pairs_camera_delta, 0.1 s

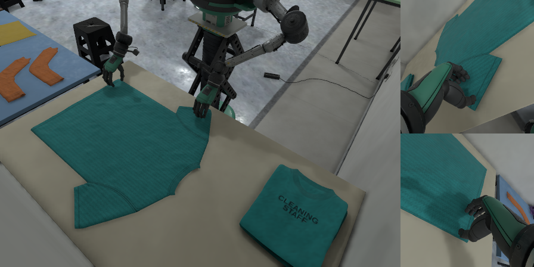R -440 -275 1309, -6 66 75, -61 57 -54, 47, tips 15 16 124, 21 78 125, 4 78 125, -12 79 122, -28 80 109. L 6 -112 1194, -5 65 75, 62 -57 54, 47, tips 15 -16 124, 21 -78 125, 4 -78 125, -12 -78 122, -28 -81 109. Base. Camera 852, 5 -66 -75

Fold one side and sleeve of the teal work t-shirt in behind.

R: position x=+0 y=+3 z=+4 grip=+1 thumb thumb_x=+0 thumb_y=+0 thumb_z=+0 index index_x=+0 index_y=+0 index_z=+0 middle middle_x=+0 middle_y=+0 middle_z=+0 | L: position x=+0 y=+4 z=+4 grip=+1 thumb thumb_x=+0 thumb_y=+0 thumb_z=+0 index index_x=+0 index_y=+0 index_z=+0 middle middle_x=+0 middle_y=+0 middle_z=+0 little little_x=+0 little_y=+0 little_z=+0
